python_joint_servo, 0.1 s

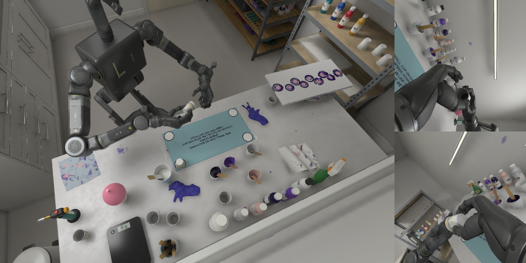R joints 60 49 -65 116 7 -17 146, 515 -23 293, 12 99 -8, 99 -12 9, 30, tips 15 24 124, 24 68 125, 6 70 126, -10 43 57, -22 41 52. L joints 33 29 -22 105 91 -37 75, 530 58 298, -2 -95 31, -93 13 34, 54, tips 15 -12 125, 24 -82 125, 6 -82 125, -10 -40 66, -22 -39 60. Torso joints 255. Base. Camera 879 -427 1097, -28 37 -89, 80 59 0
right.servo_j([1.054, 0.857, -1.141, 2.028, 0.115, -0.296, 2.540])
right.gripper.move(0.030)
right.move_thumb(0.015, 0.024, 0.124)
right.move_index(0.024, 0.068, 0.125)
right.move_middle(0.006, 0.070, 0.126)
right.move_ring(-0.010, 0.043, 0.057)
right.move_little(-0.022, 0.041, 0.052)
left.servo_j([0.582, 0.513, -0.378, 1.831, 1.586, -0.647, 1.312])
left.gripper.move(0.054)
left.move_thumb(0.015, -0.012, 0.125)
left.move_index(0.024, -0.082, 0.125)
left.move_middle(0.006, -0.082, 0.125)
left.move_ring(-0.010, -0.040, 0.066)
left.move_little(-0.022, -0.039, 0.060)
torso.move(0.255)
base.move(0.000, 0.000, 0.000)

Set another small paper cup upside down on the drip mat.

right.servo_j([1.330, 0.969, -1.459, 2.034, 0.251, -0.208, 2.376])
right.gripper.move(0.015)
right.move_thumb(0.015, 0.031, 0.123)
right.move_index(0.023, 0.066, 0.125)
right.move_middle(0.006, 0.065, 0.124)
right.move_ring(-0.011, 0.043, 0.057)
right.move_little(-0.021, 0.041, 0.052)
left.servo_j([0.589, 0.586, -0.335, 1.830, 1.645, -0.721, 1.231])
left.gripper.move(0.064)
left.move_thumb(0.015, -0.008, 0.124)
left.move_index(0.024, -0.086, 0.125)
left.move_middle(0.006, -0.087, 0.125)
left.move_little(-0.021, -0.039, 0.060)
